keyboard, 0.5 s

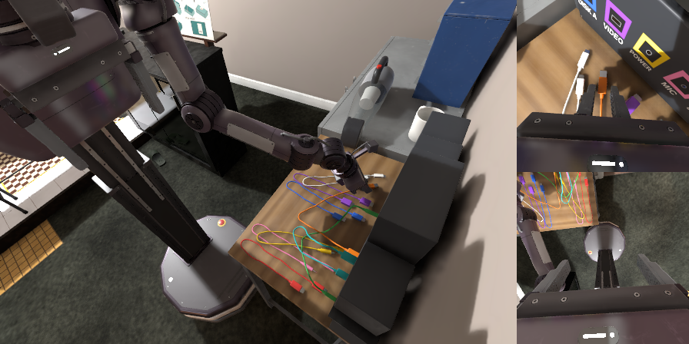R -214 182 242, 0 100 0, -62 0 -78, 110. L 230 655 438, 56 82 4, 9 -1 -100, 24. Base. Camera 676, -12 77 63, 99 16 0

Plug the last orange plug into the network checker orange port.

R> a1 L> f3 x17
